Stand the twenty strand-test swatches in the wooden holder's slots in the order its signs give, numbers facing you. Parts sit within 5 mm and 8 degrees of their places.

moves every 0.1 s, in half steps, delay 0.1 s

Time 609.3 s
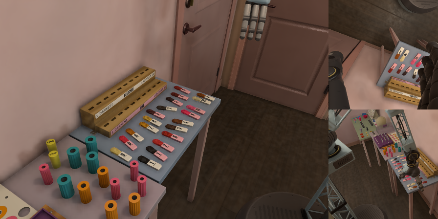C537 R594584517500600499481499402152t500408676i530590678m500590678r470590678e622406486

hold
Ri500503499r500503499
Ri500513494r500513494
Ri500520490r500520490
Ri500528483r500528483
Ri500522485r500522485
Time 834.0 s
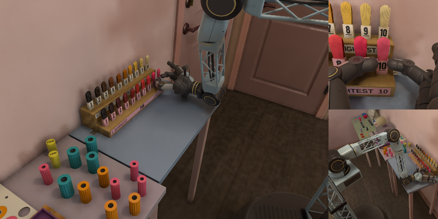C537 R503648513416507553553498584015t500479658i530599675m500517660r470603674e544534438

hold
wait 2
Rt500503498m500496498r500503498
Rt500501500m500499500r500501500
Rt500499500m500501500
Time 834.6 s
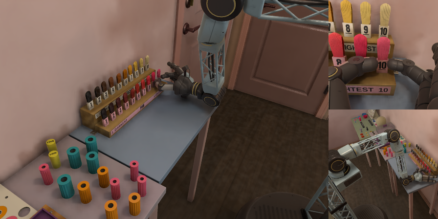C537 R503648512416507553553498584015t500479658i530599675m500517660r470602674e544534438

hold
Rt500498500m500502500r500501500
Rt500496500i500510494m500505500r500509494
Rt500493500i500515491m500508500r500512492
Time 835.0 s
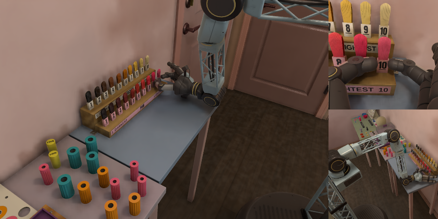C537 R503648512416507553553498584019t500477658i530601674m500519661r470605672e544534438

Ri500515490m500507500r500516488
Ri500512491r500513490
Rr500506495
Ri500507495r500505496
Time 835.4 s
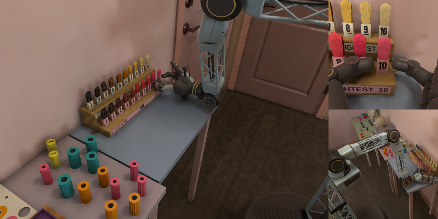C537 R503648512416507553553498584031t500472658i530614666m500526661r470617663e544534438

Rr500508493
R503500498i500505496
R512498492i500506494r500505496
R528492484i500505495
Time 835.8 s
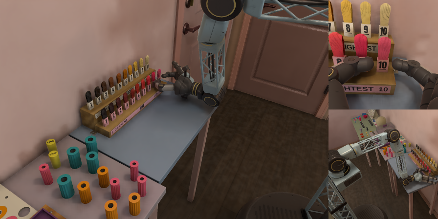C537 R504648512416507553553498584032t500471658i530621660m500526661r470624658e544534438

R545482474i500504496e495488489
R561468466i500503497
R572452456i500503497
R572442456e496462483
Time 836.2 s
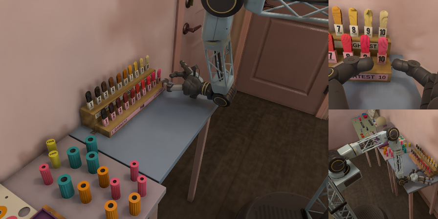C537 R516641505416507554554498584032t500471658i530619662m500526661r470625657e543529436

R567444460i500503497
R552454469i500503497
R536468482i500503497
R518482491i500503497
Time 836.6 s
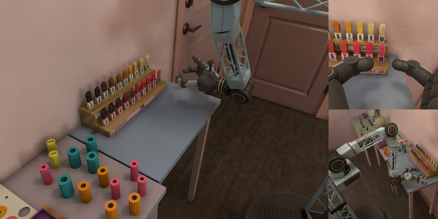C537 R527632498416508554554498584032t500471658i530617664m500526661r470625657e543522433

R507494496i500504496
hold
Ri500506495
R500500500
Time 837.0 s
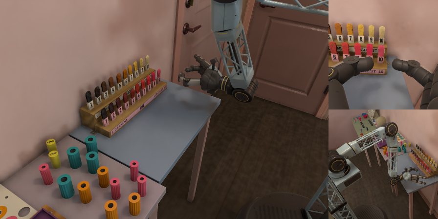C537 R529630497416507553553498585032t500471658i530616665m500526661r470625657e543521434

hold
Ri500505496
Ri500505496
Ri500505496
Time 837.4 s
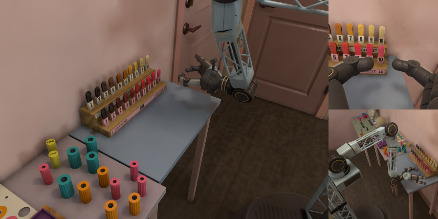C537 R529630497416507553553498585032t500471658i530620661m500526661r470625657e543521434

Ri500504496
Ri500503497
hold
hold
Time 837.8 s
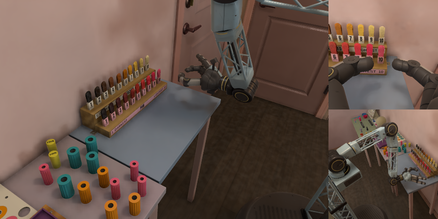C537 R529630497416507553553498585032t500471658i530624657m500526661r470625657e543521434

hold
hold
hold
hold
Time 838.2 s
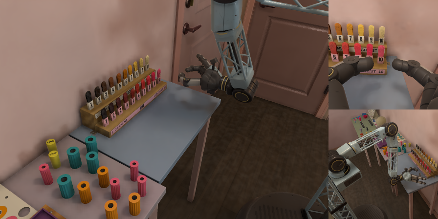C537 R529630497416507553553498585032t500471658i530624657m500526661r470625657e543521434

done
